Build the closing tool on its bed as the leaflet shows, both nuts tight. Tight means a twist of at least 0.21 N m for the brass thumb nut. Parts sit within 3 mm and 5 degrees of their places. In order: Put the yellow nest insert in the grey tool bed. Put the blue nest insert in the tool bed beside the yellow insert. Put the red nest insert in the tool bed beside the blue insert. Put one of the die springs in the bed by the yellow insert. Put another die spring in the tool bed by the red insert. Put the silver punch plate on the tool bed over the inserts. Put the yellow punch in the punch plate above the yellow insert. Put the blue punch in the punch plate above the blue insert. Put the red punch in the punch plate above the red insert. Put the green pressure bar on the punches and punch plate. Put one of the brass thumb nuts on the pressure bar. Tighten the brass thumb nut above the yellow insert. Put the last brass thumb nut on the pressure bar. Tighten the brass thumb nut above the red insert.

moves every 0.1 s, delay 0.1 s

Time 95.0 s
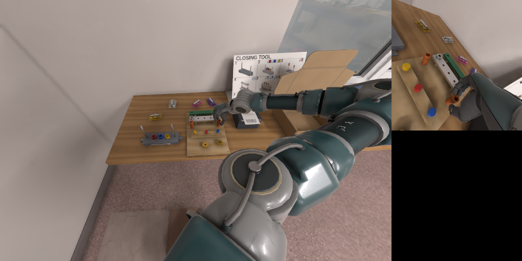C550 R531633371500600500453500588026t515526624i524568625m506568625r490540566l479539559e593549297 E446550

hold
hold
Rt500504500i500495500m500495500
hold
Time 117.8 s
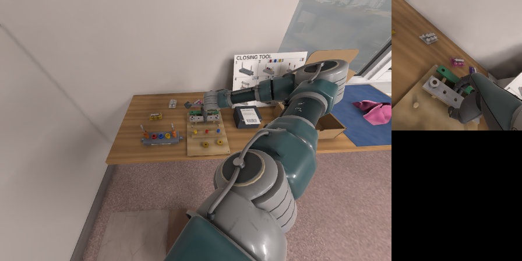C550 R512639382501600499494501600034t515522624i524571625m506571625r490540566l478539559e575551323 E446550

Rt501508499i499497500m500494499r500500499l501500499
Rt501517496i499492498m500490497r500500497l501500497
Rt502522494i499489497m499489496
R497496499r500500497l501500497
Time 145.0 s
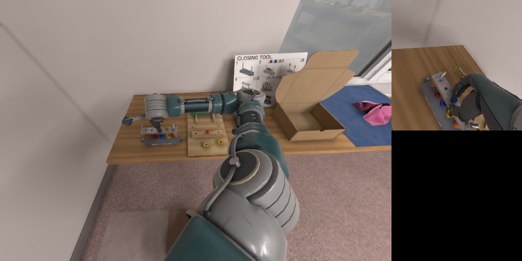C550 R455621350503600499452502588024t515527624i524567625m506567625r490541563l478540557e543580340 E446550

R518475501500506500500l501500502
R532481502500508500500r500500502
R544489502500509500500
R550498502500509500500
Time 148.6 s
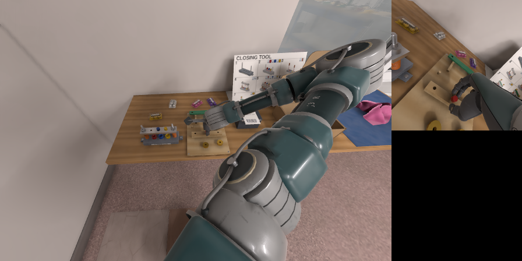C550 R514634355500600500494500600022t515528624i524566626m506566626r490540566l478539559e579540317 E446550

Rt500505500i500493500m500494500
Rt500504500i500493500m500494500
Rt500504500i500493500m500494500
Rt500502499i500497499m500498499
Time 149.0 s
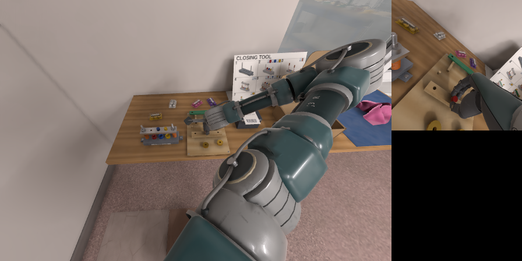C550 R514634355500600500494500600010t515533625i524558626m506559626r490540566l478539559e579540317 E446550

Rt501508498i499496498m500497498r500500498l501500499
Rt501514495i498495497m500495496r500500497l501500497
R497496499t501515495i498494497m500494497
R497484500t501512496m500495498r500500497l501500497
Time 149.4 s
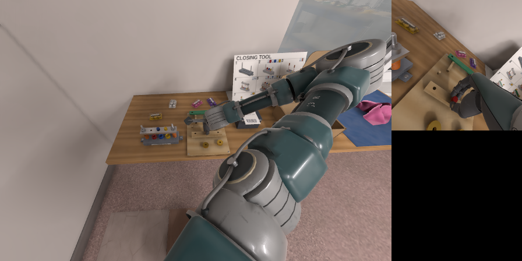C550 R514634355500600499494501600008t515535624i524557626m506558625r490540564l479539558e579539317 E446550

R495470500500499500500t501510497r500500497
R492459499500497500500t501508498i499495499l500500498
R485454499500496499500r500500497l500500498
R475455498499496499500t501508497i499495498l500500498
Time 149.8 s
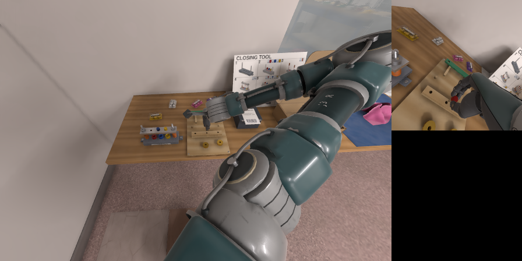C550 R513623355500600500493500600008t515535624i524558625m507559625r490540561l479539555e581534312 E446550

R464462498499495500500t501510497r500501497l500501498
R454470497499495500500t501511496i499494498l500501498e498507506
R447478497499495499500t501513496m499494497r500501498
R442486497500494499500i499493498l500501499
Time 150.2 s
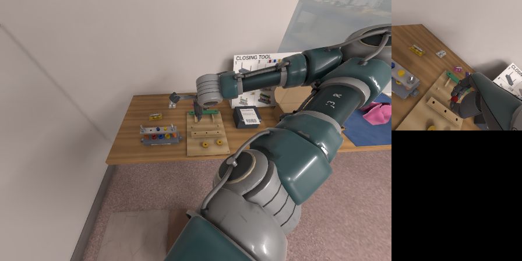C550 R499604354500600499486501599008t515535624i524557625m507558625r490541558l479540552e576539320 E446550

R440494497500494499500r499501499l500501499
R440499496500494500500r499501499
R441504496500495500500
R443508496500496499500e464537516
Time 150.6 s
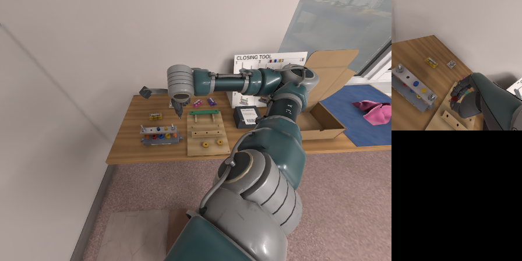C550 R477601352500600499478501598007t516535624i524557625m506558625r490542557l478541551e555571337 E446550

R444512496500495500500e468524509
R447514497500495500500
R453517497500496500500
R461518497500497500500
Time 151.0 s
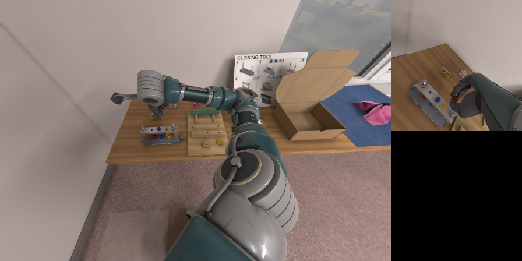C550 R456605351501600499471501596007t516535624i524557625m506558625r490542556l478541551e533585341 E446550

R473516498500498501500
R484514499500499501500
R493510499500499500500
R496506499
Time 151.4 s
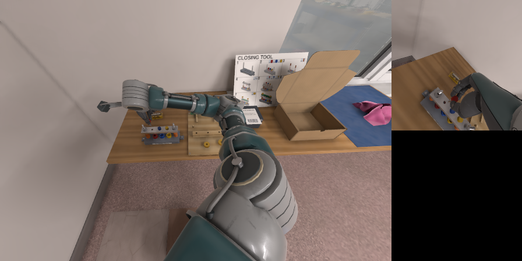C550 R447610350501600499469501595007t516535624i524557625m506558625r490542556l478541551e527589340 E446550

hold
hold
R498502500
hold
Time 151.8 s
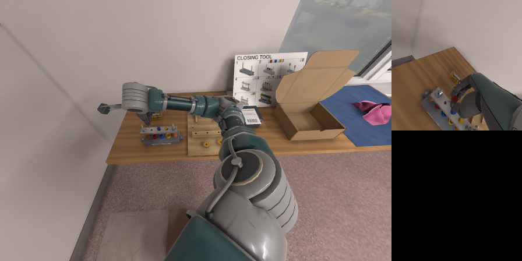C550 R447611350501600499468501595007t516535624i524557625m506558625r490542556l478541551e527589340 E446550

hold
hold
R498508500499500501500
R498514499498500502500
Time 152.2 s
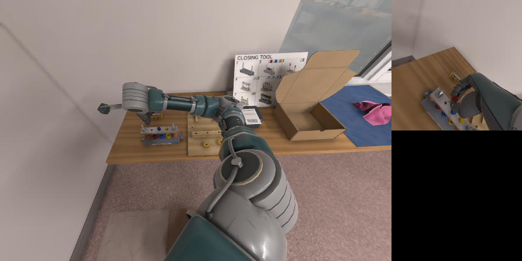C550 R447611350501600499468501595007t516535624i524557625m506558625r490542556l478541551e528589340 E446550

R498515499
R498512500499500501500
R498510500
R498508500
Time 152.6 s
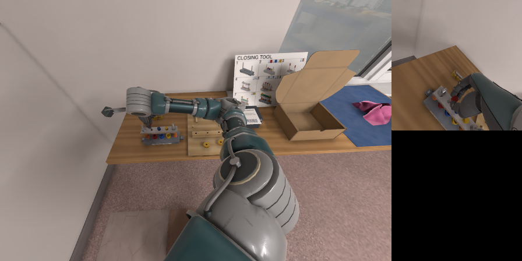C550 R446616350499600497468502595007t516535624i524557625m506558625r490542556l478541551e530591339 E446550

R498505500
hold
hold
hold
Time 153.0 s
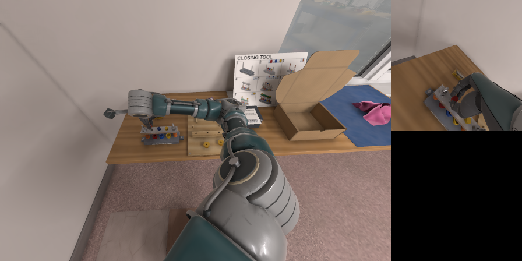C550 R447617350499600497468502595007t516535624i524556625m506558625r490542556l478541551e530591339 E446550

hold
hold
hold
R498509500501500500500
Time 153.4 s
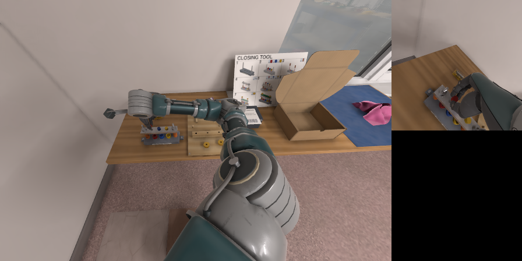C550 R447617350499600497468502595007t516535624i524556625m506558625r490542556l478541551e530591339 E446550

R498515499503500500500
R498515499
R498511500
hold
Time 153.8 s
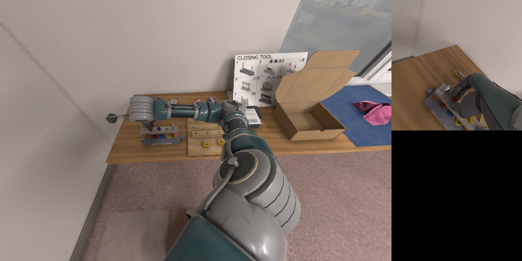C550 R446622350498600500468500595007t516535624i524556625m506558625r490542556l478541551e531593338 E446550

hold
hold
R498502500t500506498i499497499m500497499
Rt499500500i500499500m500499500
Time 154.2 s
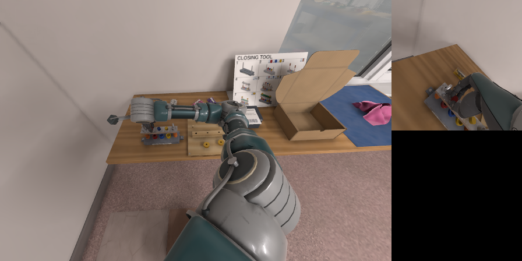C550 R447622350498600500468500595007t516535624i524556625m506558625r490542556l478541551e531593338 E446550

Rt500499500i500501500m500501500
Rt500499500i500502500m500502500
Rt500498500i500503500m500502500
Rt500498500i500503500m500503500
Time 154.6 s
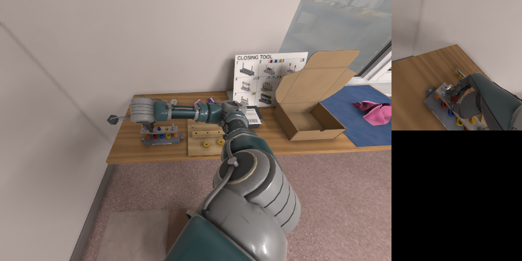C550 R447622350498600500468500595011t515533624i525558626m506560626r490542556l478541551e531593338 E446550

Rt500492500i500510500m500508500r500498502l500500502
Rt500488500i499513500m500512500r500499506l500499503
Rt500491500r500499506l501498506
Rt500495500
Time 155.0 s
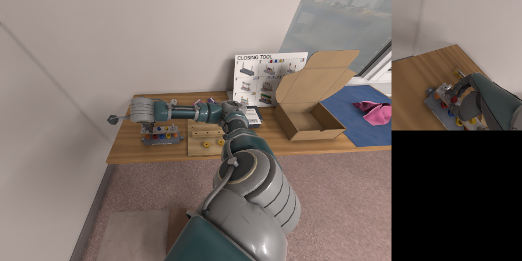C550 R447622350498600500468500595031t515524624i524570626m506570626r490540560l478541554e531593338 E446550

Rm501501500r500500502l500500503
Rr500500502l500500502
R498496500r500500502l500500502
R499486500500501500500r500500502
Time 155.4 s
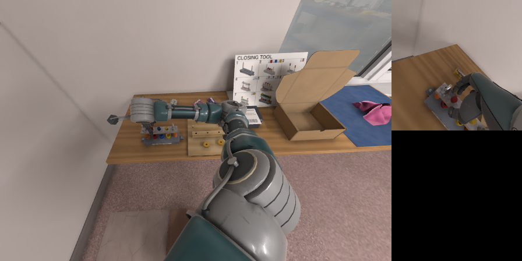C550 R447622350498600500468500595037t515521624i524573626m507573626r490540564l478540558e531593338 E446550

R505478504500502500500
R515478511500503499500r500500501
R526483520500503499500
R536491526499504499500
